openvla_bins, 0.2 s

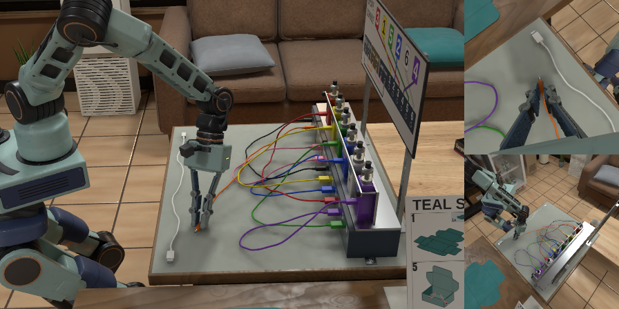R -75 151 1332, -12 98 13, -93 -16 32, 10. Base. Camera 1623, -3 -85 -52

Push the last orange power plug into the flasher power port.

128 128 128 128 128 128 0 128 128 128
